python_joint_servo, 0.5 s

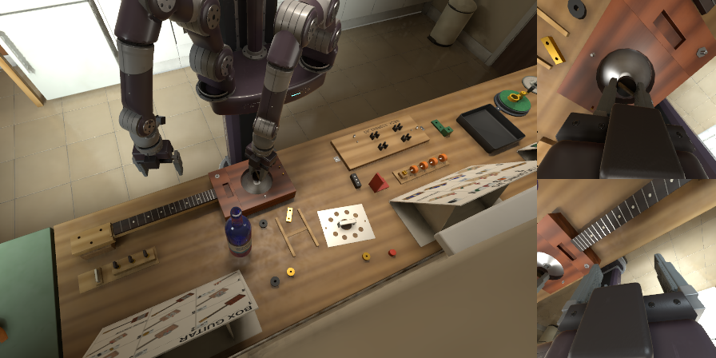R joints 52 11 29 115 0 25 -32, 247 -434 196, 0 -1 -100, -34 -94 0, 94. L joints -52 36 30 93 7 11 -15, 311 -144 93, 8 -14 -99, -87 -50 0, 35. Torso joints 732. Base. Camera 783 -357 948, -44 24 -86, 41 91 5
right.servo_j([0.916, 0.184, 0.515, 2.002, -0.003, 0.432, -0.564])
right.gripper.move(0.094)
left.servo_j([-0.910, 0.628, 0.531, 1.627, 0.128, 0.195, -0.261])
left.gripper.move(0.035)
torso.move(0.732)
base.move(0.000, 0.000, 0.000)

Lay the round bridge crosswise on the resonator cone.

left.servo_j([-0.908, 0.642, 0.535, 1.613, 0.141, 0.188, -0.274])
left.gripper.move(0.025)
